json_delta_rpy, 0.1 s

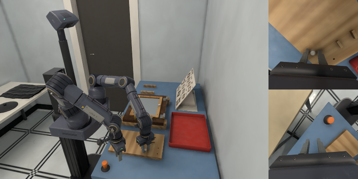R 413 -360 152, 0 0 -100, -70 72 0, 26. L 527 -168 34, 0 0 -100, 71 71 0, 31. Base. Camera 699 -1006 907, -23 86 -45, 97 23 -5

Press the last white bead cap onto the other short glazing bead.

{"left": {"grip": 0.06}}
